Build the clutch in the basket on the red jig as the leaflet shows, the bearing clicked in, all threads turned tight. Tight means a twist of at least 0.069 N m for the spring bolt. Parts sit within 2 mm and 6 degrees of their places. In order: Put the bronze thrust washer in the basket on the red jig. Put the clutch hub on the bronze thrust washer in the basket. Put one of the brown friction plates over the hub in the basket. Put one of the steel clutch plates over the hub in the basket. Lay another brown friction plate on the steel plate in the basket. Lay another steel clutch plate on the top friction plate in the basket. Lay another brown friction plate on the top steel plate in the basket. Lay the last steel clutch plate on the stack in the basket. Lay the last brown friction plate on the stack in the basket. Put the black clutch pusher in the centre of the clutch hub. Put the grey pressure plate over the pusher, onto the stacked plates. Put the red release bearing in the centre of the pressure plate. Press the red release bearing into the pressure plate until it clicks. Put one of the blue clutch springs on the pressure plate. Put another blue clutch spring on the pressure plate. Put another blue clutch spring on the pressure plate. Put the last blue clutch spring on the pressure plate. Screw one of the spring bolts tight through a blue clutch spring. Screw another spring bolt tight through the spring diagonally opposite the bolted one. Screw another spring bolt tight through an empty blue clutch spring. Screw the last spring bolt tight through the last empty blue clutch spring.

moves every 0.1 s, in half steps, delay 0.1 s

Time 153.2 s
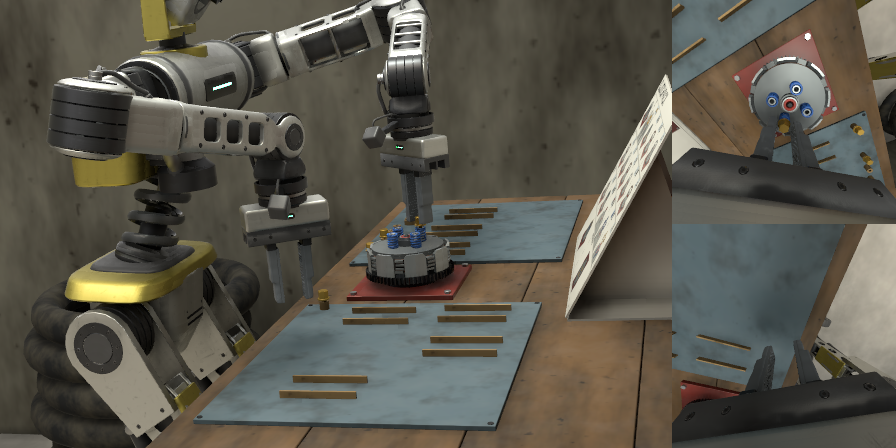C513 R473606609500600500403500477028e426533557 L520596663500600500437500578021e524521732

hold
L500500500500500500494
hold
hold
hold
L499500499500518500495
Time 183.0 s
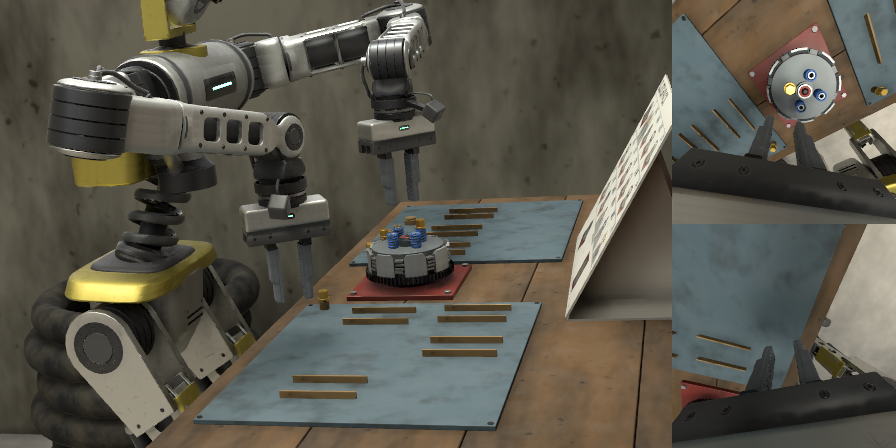C513 R473605609500600500403500477028e426533557 L513591677500600500418500443028e525529748

L459530574500436500500
L459530574500436500500
L460530570501436501500
L464530563501440501500
L477536544500460500500
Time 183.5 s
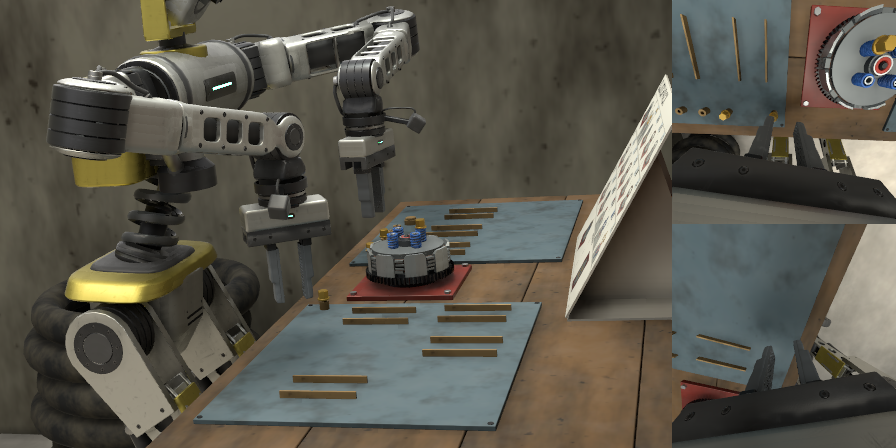C513 R473605609500600500403500477028e426533557 L502600697500600500464500407028e521533765

L489542523500484500500
L497528506
L500510500
hold
hold
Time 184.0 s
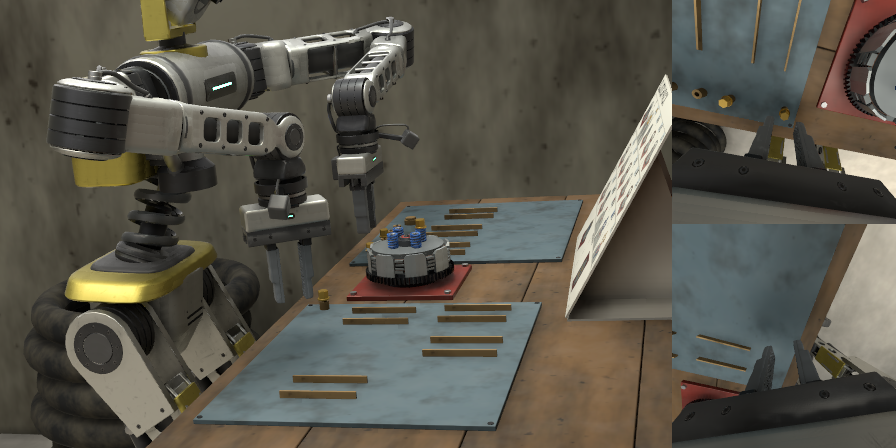C513 R473605609500600500403500477028e426533557 L500606699500600500471500404028e520536767

L501512499500502500500
L501524499500504500500
L500526500
L500524500
L501520499
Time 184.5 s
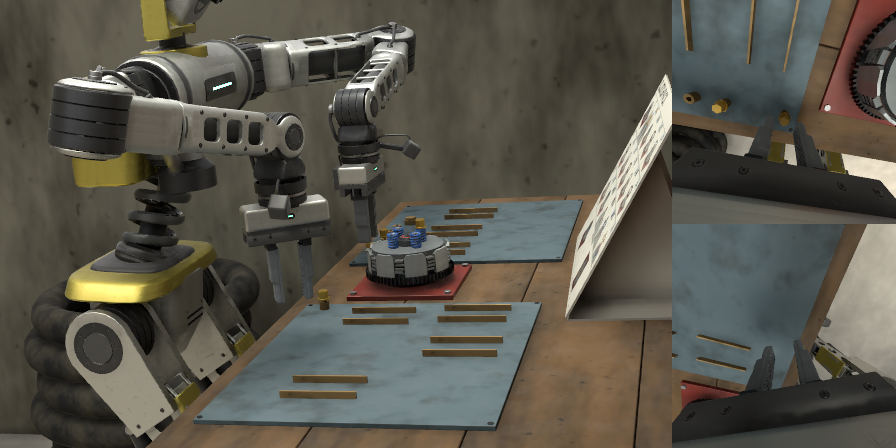C513 R473605609500600500403500477028e426533557 L501611699500600500469500405028e520539767

L501514499
L500508500e501498499
hold
hold
hold
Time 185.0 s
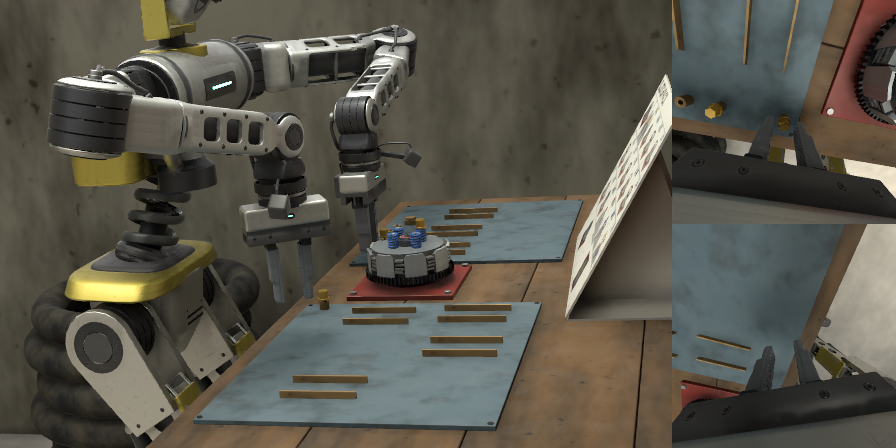C513 R473606609500600500403500477028e426533557 L501613699500600500469500405028e521540766

L500498500500500500480
hold
L500500500
hold
hold
L500500500500500500496
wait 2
L500480500
L500456500
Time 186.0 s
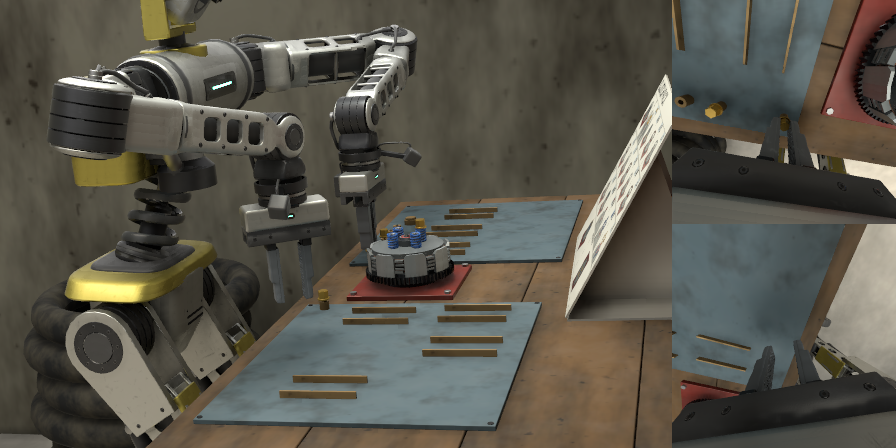C513 R473606609500600500403500477028e426533557 L501612699500600500469500405012e520539766

L501438499
L501434496501498501500
L503446486501480501500
L504464476500460500500
L507476470500446500500e509480470
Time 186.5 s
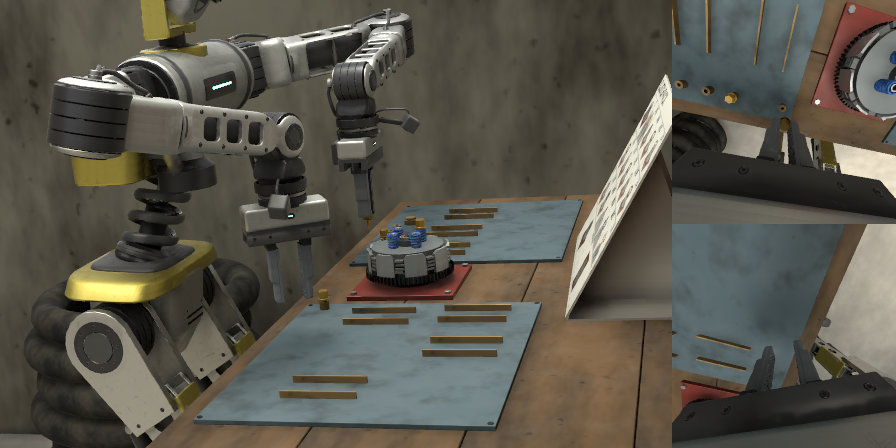C513 R473605609500600500403500477028e426533557 L501597697500600500479500402012e521531765

L508482466500438500500e511482466
L508484463500438500500e511484463
L506484462500438500500
L506484462497436500500
L508486463499436499500
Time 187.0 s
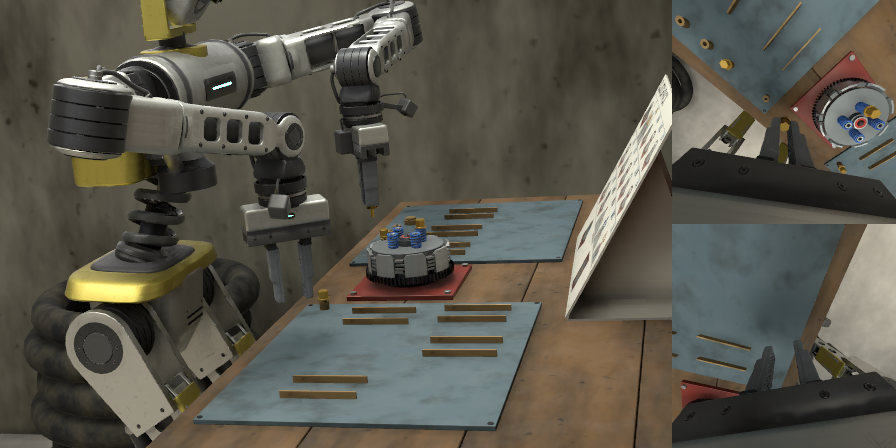C513 R473605609500600500403500477028e426533557 L503592687500600500537500407012e523527755

L508486463500436500500
L508484463500436500500
L508484463500438500500
L508484463500438500500e501482465
L508484463499436499500e499480466
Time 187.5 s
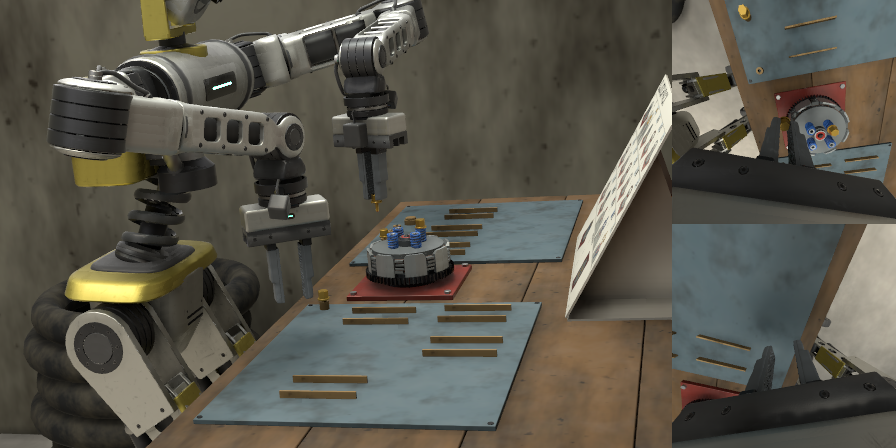C513 R473606609500600500403500477028e426533557 L505588677500600500583500445012e525524745

L506484462499436499500e499482466
L506484462500436500500e498484465
L508486463500436500500e497484466
L508486463500438500500
L508484463500438500500
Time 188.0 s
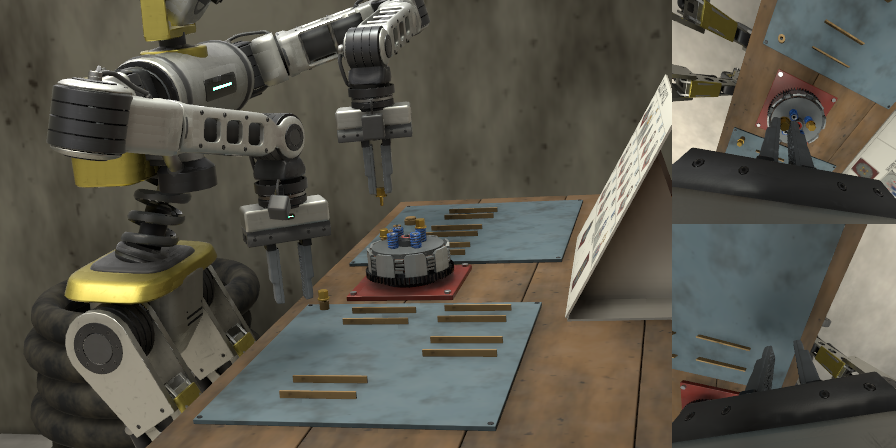C513 R473605609500600500403500477028e426533557 L507583666500600500600500503012e524519735

L508488466499438499500
L507498470499442499500
L504518479499460501500
L503536483499478501500
L501546493
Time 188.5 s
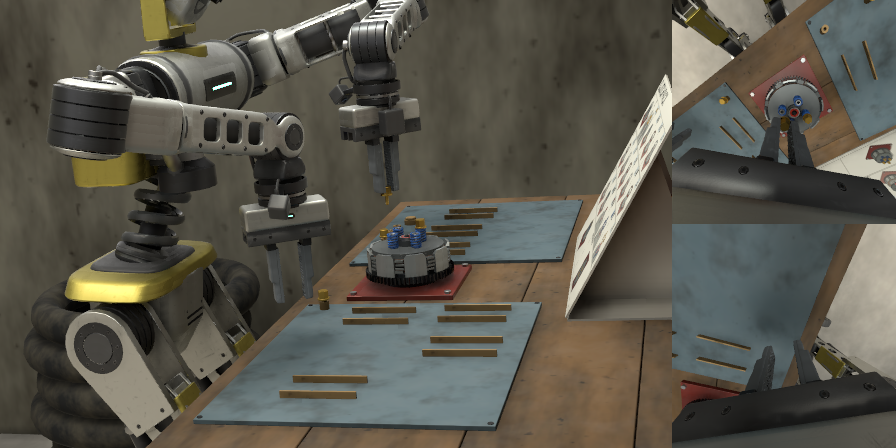C513 R473606609500600500403500477028e426533557 L509584658500600500587500549012e523520728

L500542497
L500524500
L500508500
hold
hold
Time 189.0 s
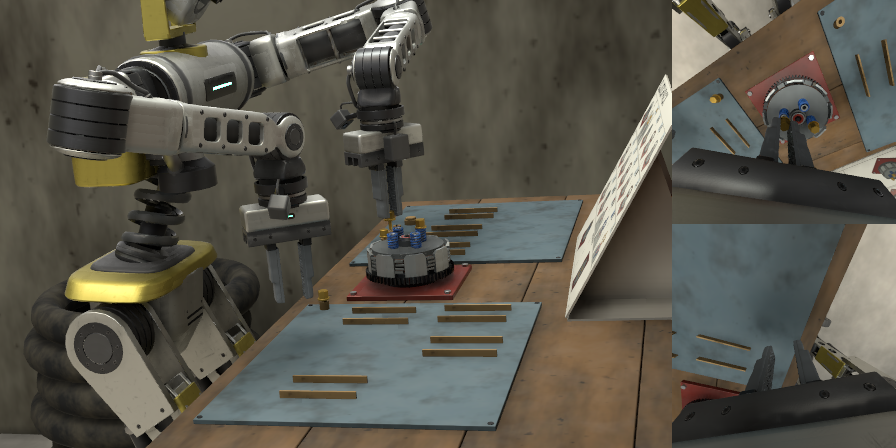C513 R473606609500600500403500477028e426533557 L509591658500600499586500551012e524523727

hold
L503498497
L503500494501498499500
L501504496
L501508499500500500500
L500510500
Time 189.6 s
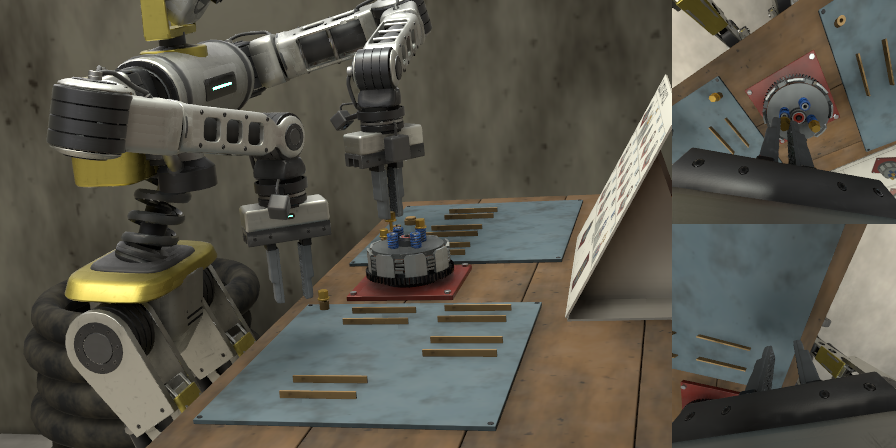C513 R473606609500600500403500477028e426533557 L509592657500600500586500552012e524523726

L500510500
L500508500
L500508500
L500510500
L500508500
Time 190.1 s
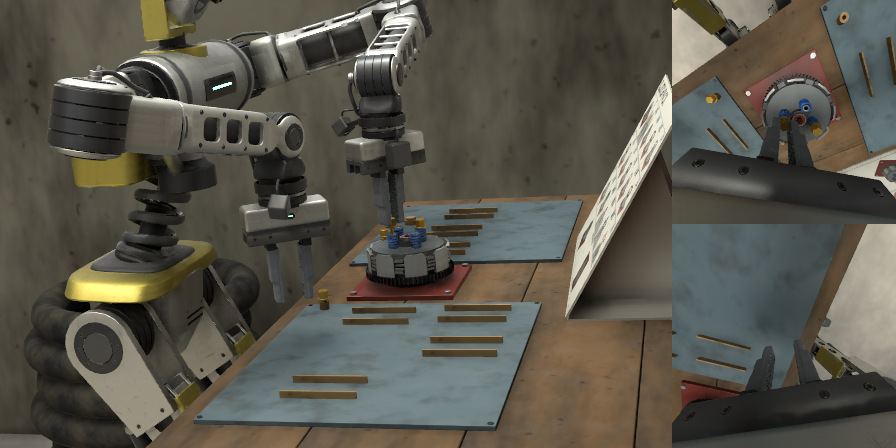C513 R473606609500600500403500477028e426533557 L510594657500600500586500552012e524524726

L500504500
hold
hold
L500502500500544500500
L500502500500590500500
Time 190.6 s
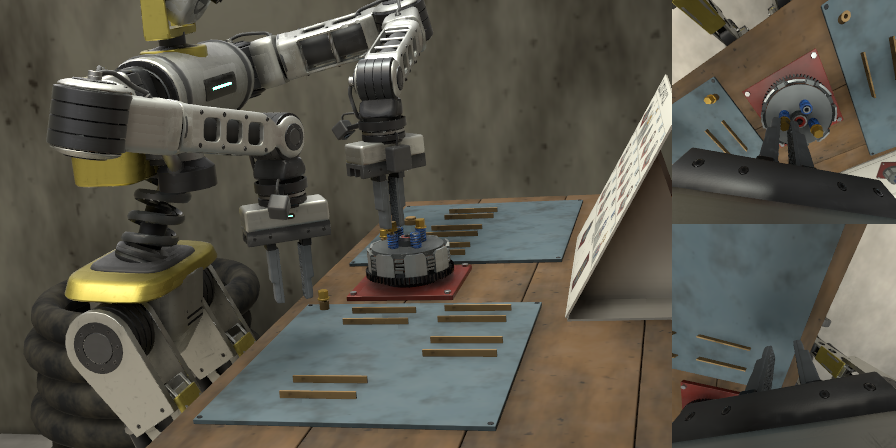C513 R473605609500600500403500477028e426533557 L509595657500600500592500540012e524525726

L500502500500606500500e501506501
L501502501500606500500
L503502500500606500500
L503502500500606500500
L503502500500606500500
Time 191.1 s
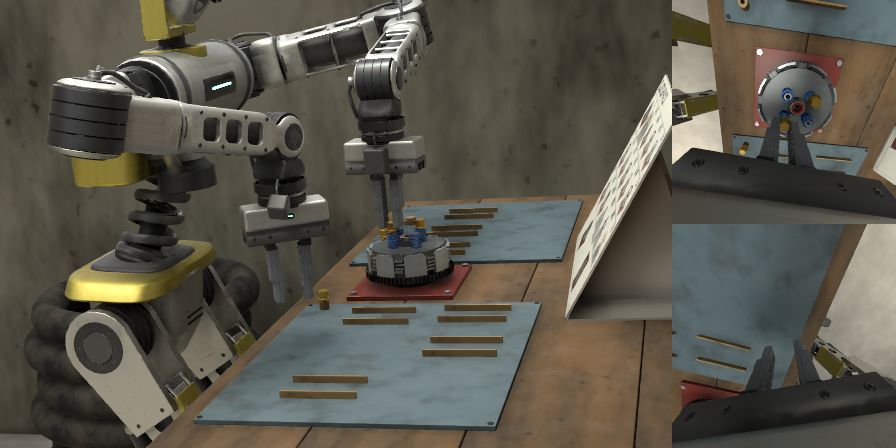C513 R473605609500600500403500477028e426533557 L509595657500600500582500443012e525528726

L503502500500606500500
L504502499500606500500
L504502499500606500500
L504502499499606499500e500502500
L504502499499606499500
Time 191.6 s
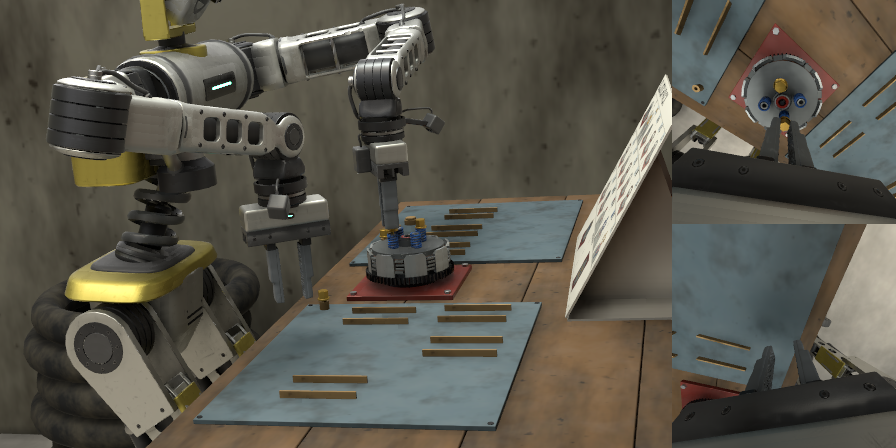C513 R473605609500600500403500477028e426533557 L509595657499600500495500400012e525530727

L506502497499606499500
L506502497499606499500
L506502497499606499500
L504502496499606499500
L504502496499606499500
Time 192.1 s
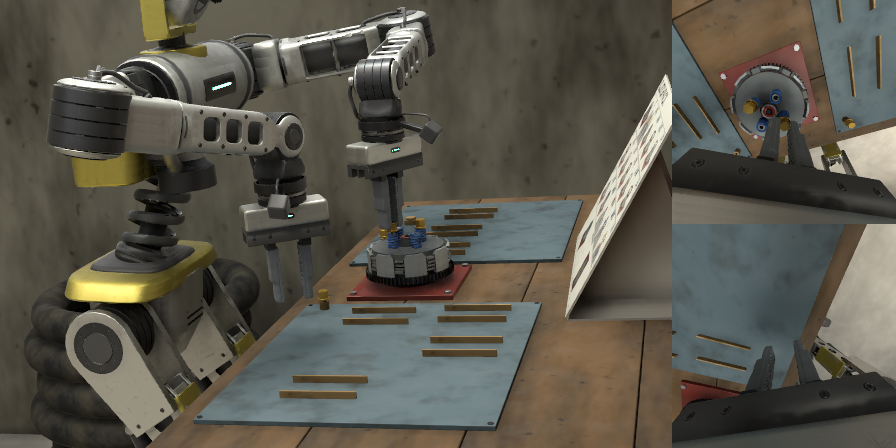C513 R473605609500600500403500477028e426533557 L509595658500600501413500452012e526532727

L504502496499598499500
L503502494497560500500e500498500
L503502494497522500500
hold
hold
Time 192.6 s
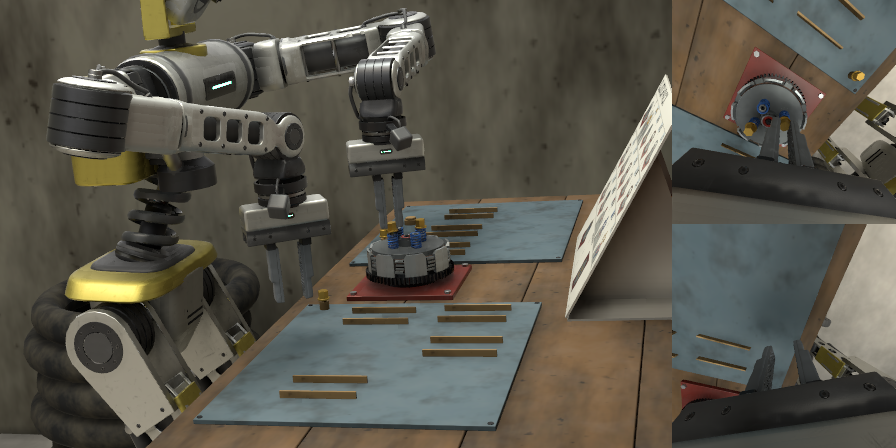C513 R473605609500600500403500477028e426533557 L509595658500600501400500498012e526532727

L501500499500500500500
hold
hold
hold
L500500500500500500500
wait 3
L500500500500500500510
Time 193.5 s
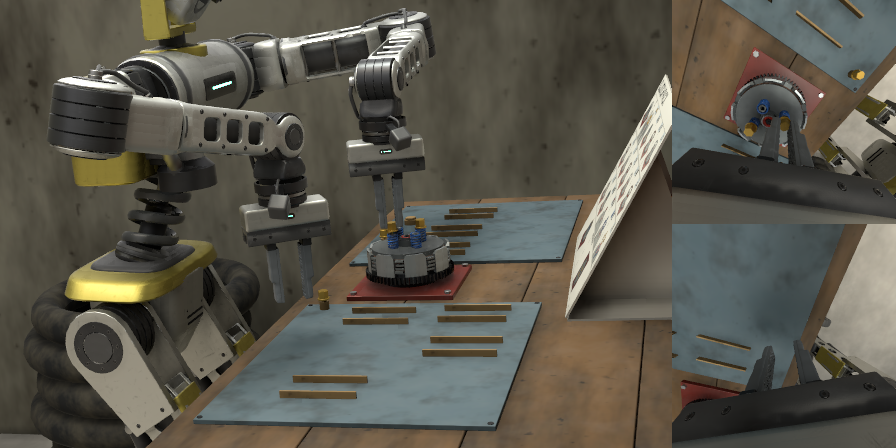C513 R473605609500600500403500477028e426533557 L509595658499600501400499499012e526532727

L500500500500500500509
hold
L501500499499470499500
L501502496499426499500
L501502496500400500500
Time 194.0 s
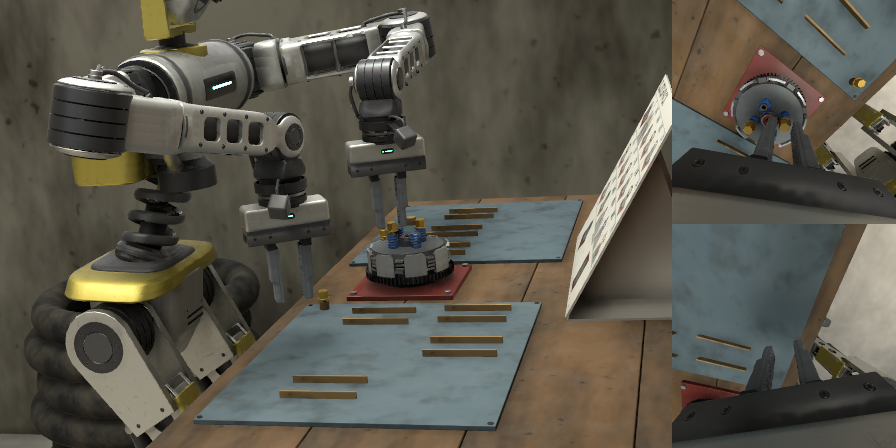C513 R473605609500600500403500477028e426533557 L510595657500600500404500472021e526532727

L500500497500390500500
L500500500500386500500
L499500501500386500500e499490499
L500500500500386500500
L500500500500386500500
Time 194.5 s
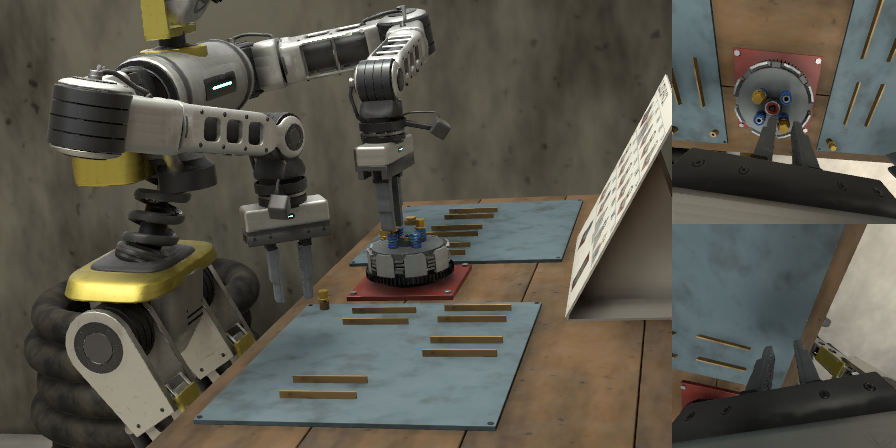C513 R473606609500600500403500477028e426533557 L510596657500600500478500402021e525530726

L500500500500386500500
L500500500500386500500
L500500500500386500500e499488499
L500500500500386500500
L500500500499386499500
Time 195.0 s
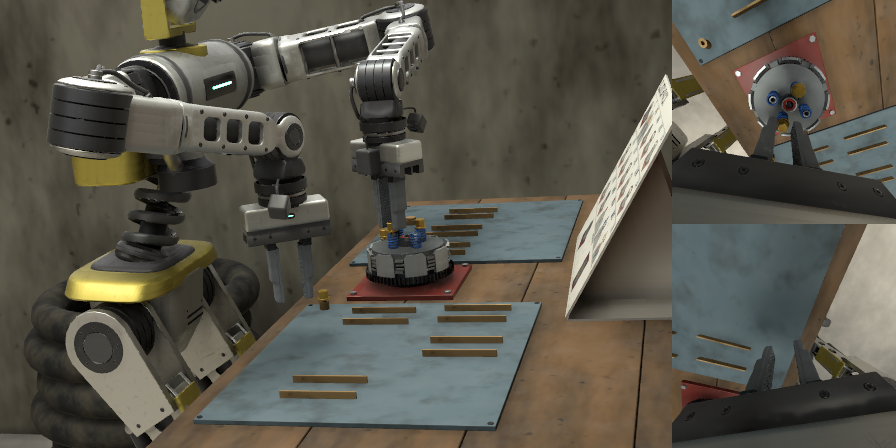C513 R473605609500600500403500477028e426533557 L510596657500600500577500436021e525528726

L500500500499386499500
L500500500500386500500
L500500500500386500500e497486497
L500500500500386500500
L500500500500386500500
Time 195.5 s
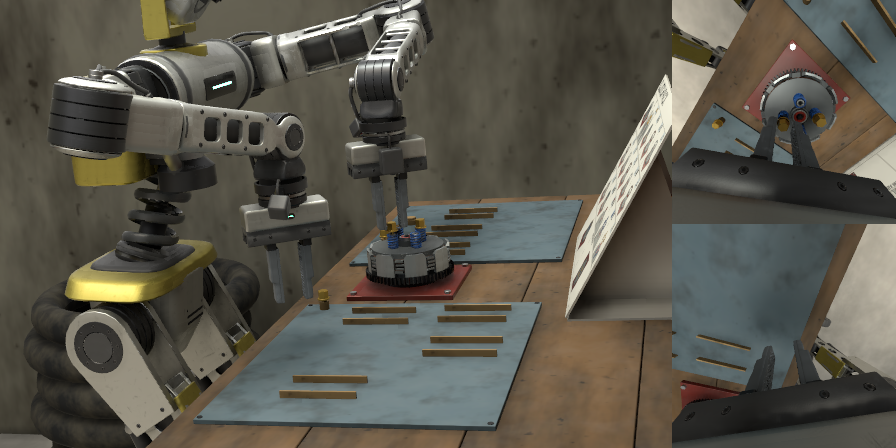C513 R473606609500600500403500477028e426533557 L510596657500600500593500538021e525525726

L500500500500386500500
L500500500500386500500
L500500500500386500500e496482496
L500500500500386500500
L500500500500386500500
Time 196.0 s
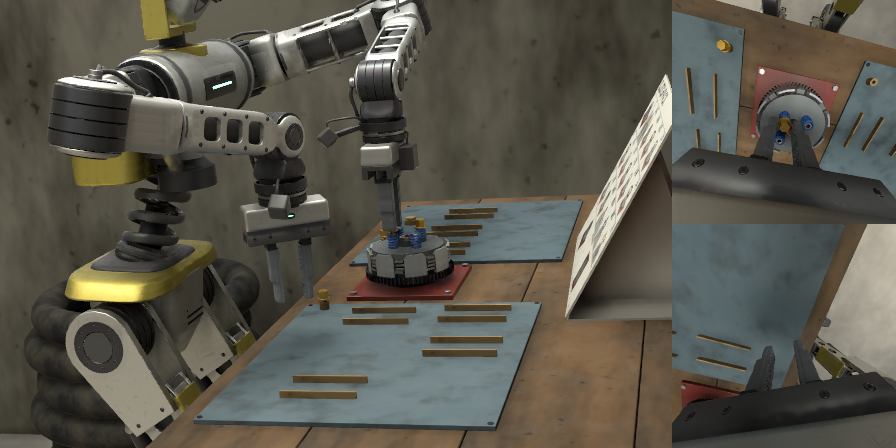C513 R473605609500600500403500477028e426533557 L510596657500600500509500600021e524522725

L500500500500384500500
L500500500500406500500
L500500500500454500500
L500500500500488500493
hold
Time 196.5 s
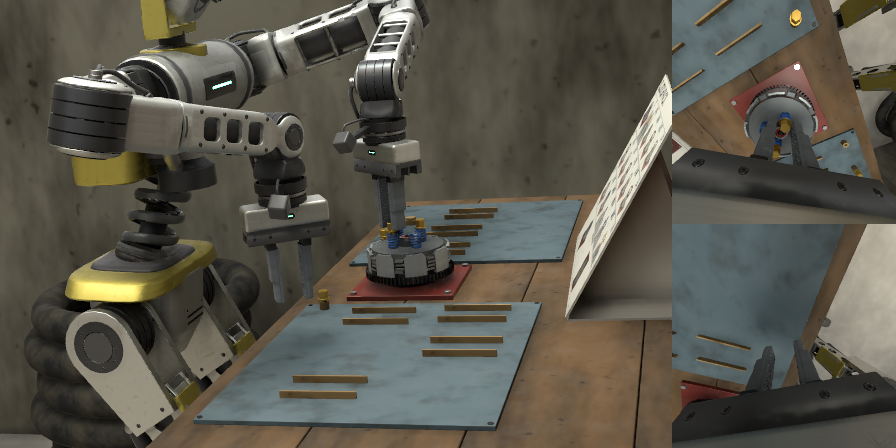C513 R473606609500600500403500477028e426533557 L510596657500600500447500585016e523520725

L500500500500502500494
L501500499500502500495
L501500499500500500495
hold
L501500499499522499500
L501500499499568499504
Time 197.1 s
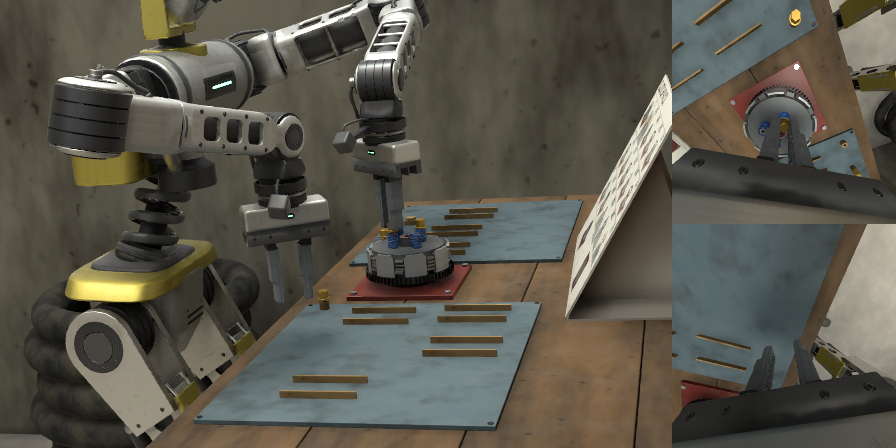C513 R473605609500600500403500477028e426533557 L509596657500600500449500586012e523520725

L501500499500602500500
L501500499500612500500
L501500499500614500500
L501500499500614500500e501506501
L501500499499614499500
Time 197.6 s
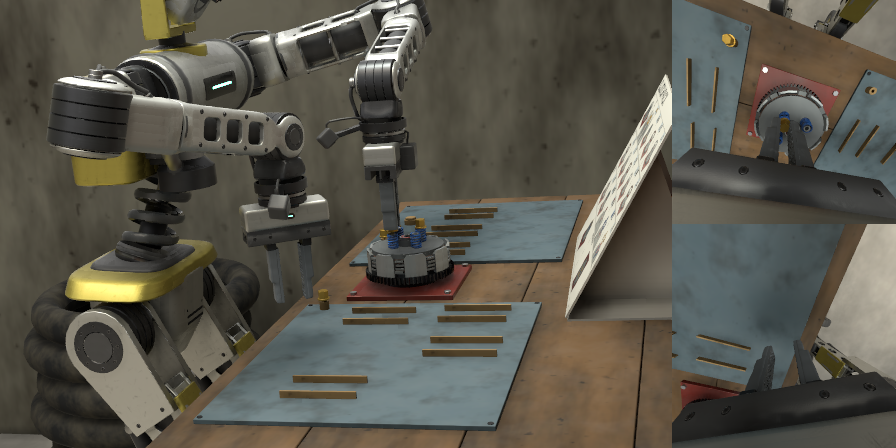C513 R473605609500600500403500477028e426533557 L509596657500600500542500591012e524524725

L501500499499614499500
L501500499500614500500
L501500499500614500500
L501500499499616499500
L501500499499616499500
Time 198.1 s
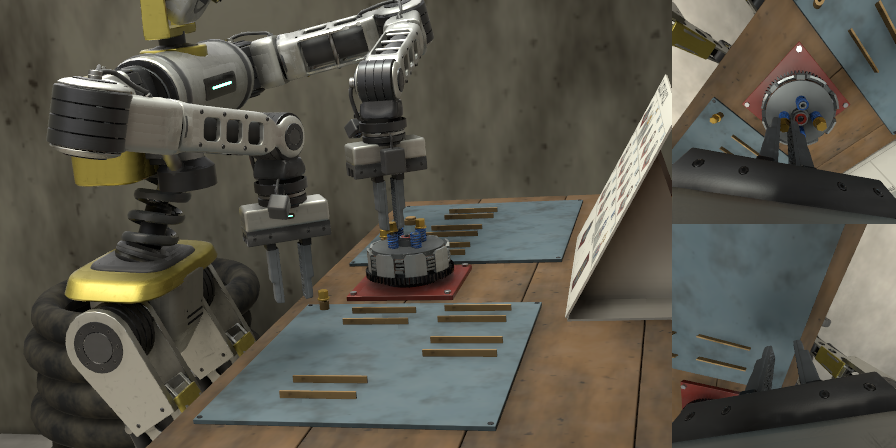C513 R473605609500600500403500477028e426533557 L509596657500600500600500505012e525527726

L501500499500614500500
L503500500500614500500e500502500
L503500500499614499500
L503500500499614499500
L503500497500614500500
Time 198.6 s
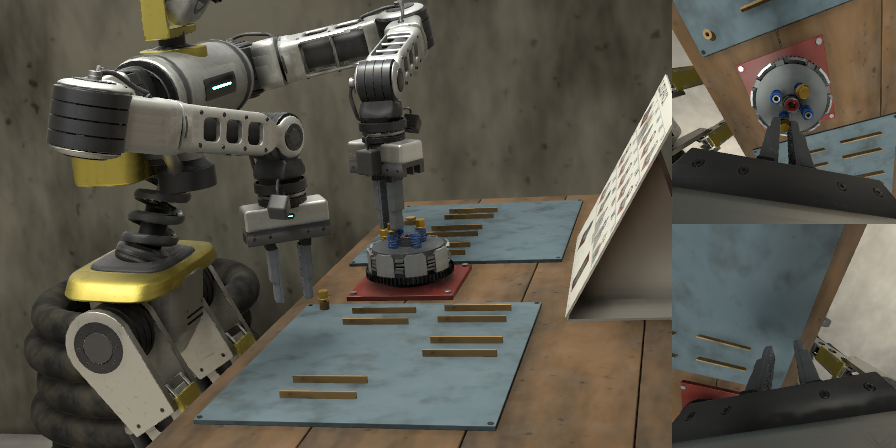C513 R473605609500600500403500477028e426533557 L509596657500600500550500413012e525529727

L503500497500614500500
L503500497499614499500
L503500497499614499500
L503500497499614499500e500500500
L503500497499614499500
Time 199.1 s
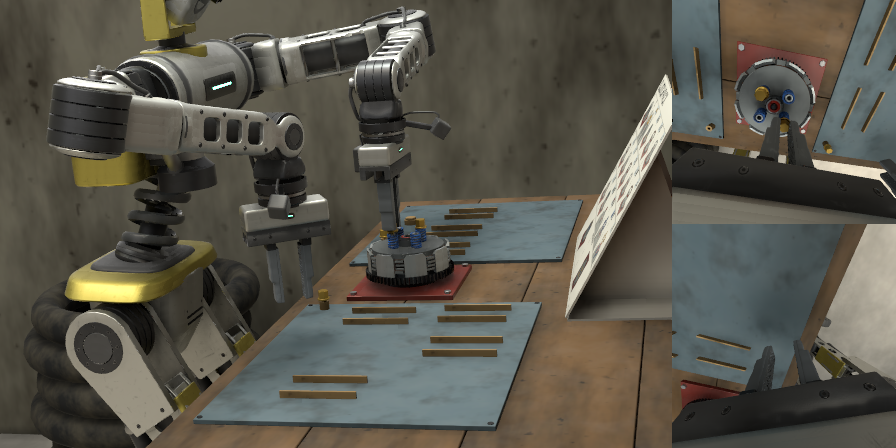C513 R473605609500600500403500477028e426533557 L509596657500600501446500416012e525531727

L503500497499614499500
L503500497499616499500
L503500497499594499500
L503500497499546499500
L503500497500512500500
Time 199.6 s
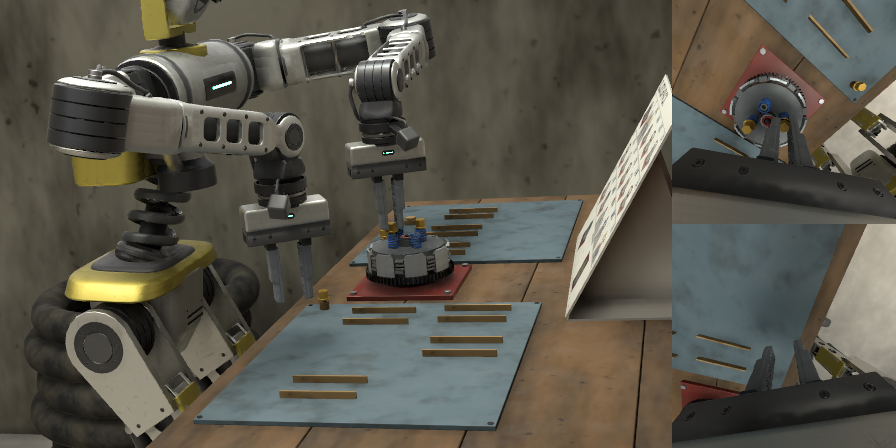C513 R473605609500600500403500477028e426533557 L509596657500600500400500495012e526533727

hold
hold
L500500500500500500500
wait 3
L501500499500500500510
L501500499500500500509
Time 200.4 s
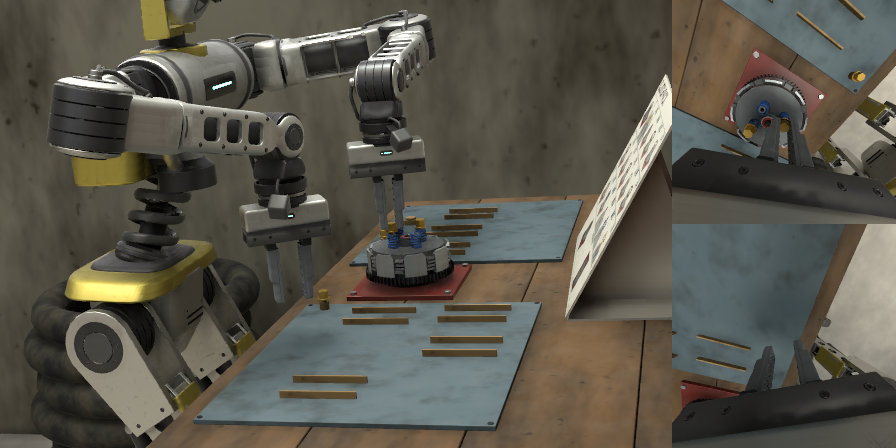C513 R473605609500600500403500477028e426533557 L509596657499600501400499498012e526533727

L500500500
hold
L500500500500484500500
L501500499499440499500
L501500499499402499500
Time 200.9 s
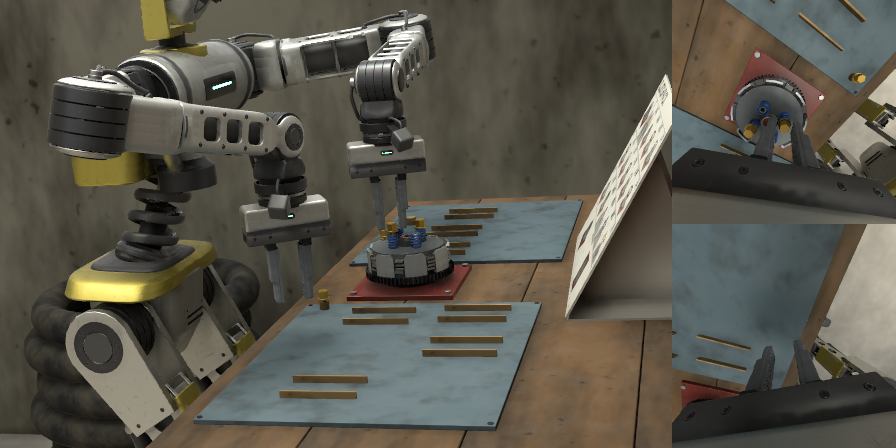C513 R473606609500600500403500477028e426533557 L510596657500600500401500486021e526532727

L500500500500388500500
L500500500500386500500
L500500500500386500500
L500500500500386500500e499490499
L500500500500386500500
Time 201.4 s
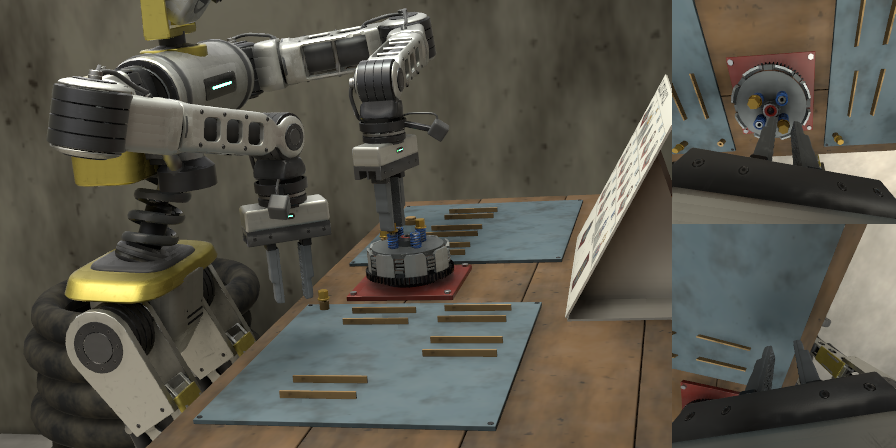C513 R473606609500600500403500477028e426533557 L510596657500600500464500407021e525531727

L499500499500386500500
L499500499500386500500
L500500500500386500500
L500500500500386500500e499488499
L500500500500386500500
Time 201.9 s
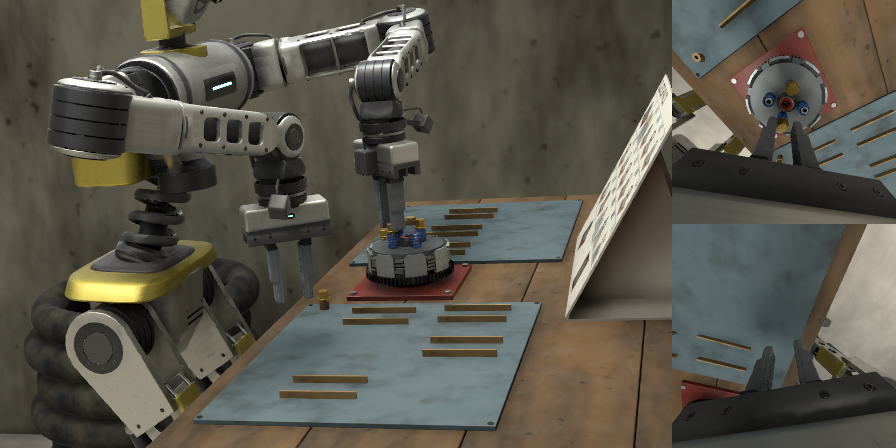C513 R473605609500600500403500477028e426533557 L510596657500600500566500425021e525529726

L500500500499386499500
L500500500499386499500
L500500500500386500500
L500500500500386500500
L500500500500386500500e499488501
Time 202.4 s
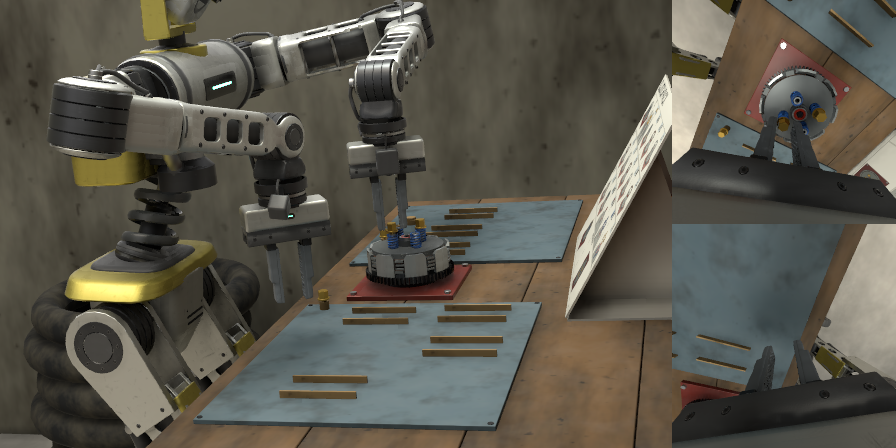C513 R473606609500600500403500477028e426533557 L510596657500600500597500523021e525527726

L499500501500386500500
L500500500500386500500
L500500500500386500500
L500500500500384500500e497484500
L500500500500384500500
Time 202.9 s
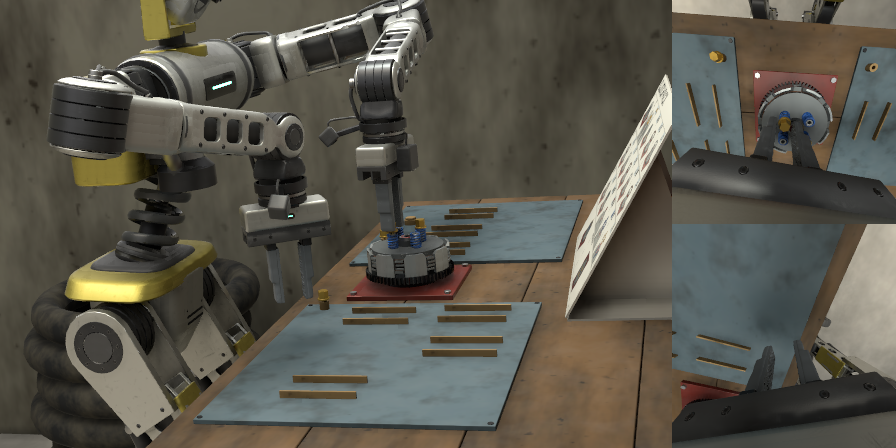C513 R473606609500600500403500477028e426533557 L510596657500600500524500597021e524524725

L500500500500386500500
L500500500500400500500
L500500500500444500500
L500500500500484500493
hold
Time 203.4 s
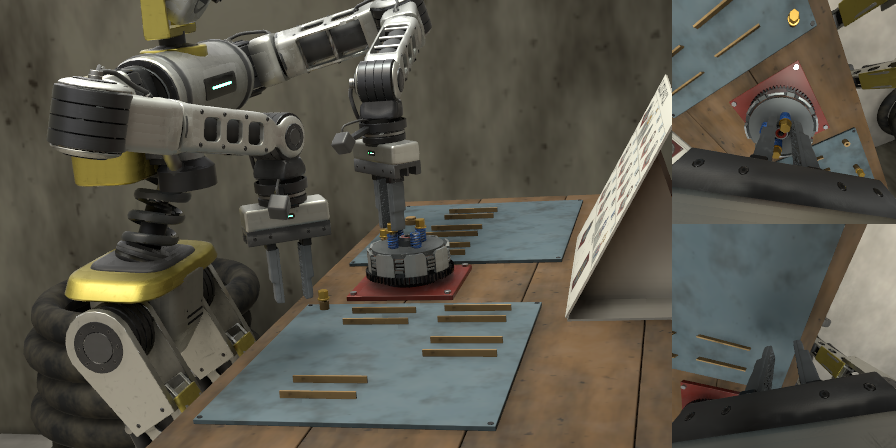C513 R473606609500600500403500477028e426533557 L510596657500600500447500585021e524522725

L500500500500500500500
L501498499500500500495
hold
L501500499499500499496
hold
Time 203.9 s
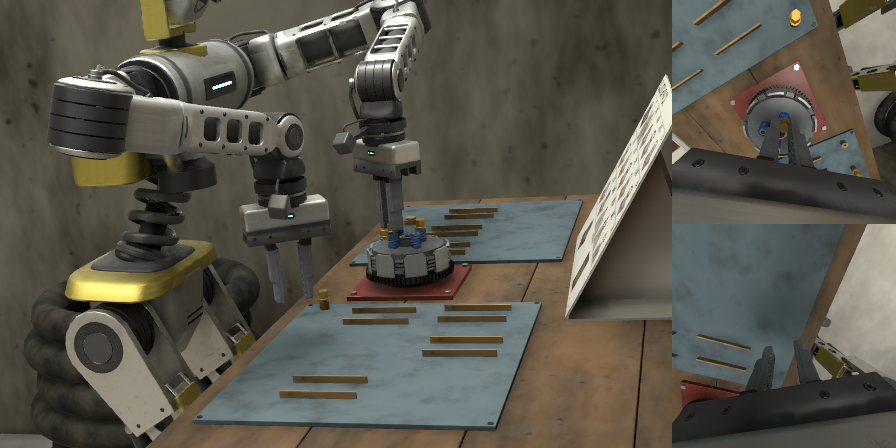C513 R473605609500600500403500477028e426533557 L509596657500600500447500585012e524522725

L501498499500500500496
L501498499500516500500
L501500499500558500500
L501500499500596500500
L501500499500612500500
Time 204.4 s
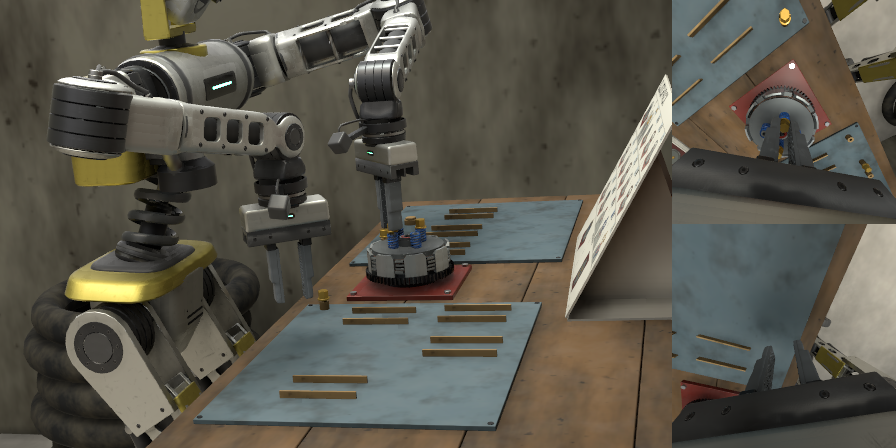C513 R473605609500600500403500477028e426533557 L509596657500600500474500597012e524524725

L501500499499614499500e501506501
L501500499499614499500
L501500499500614500500
L501500499500614500500
L501500499500614500500
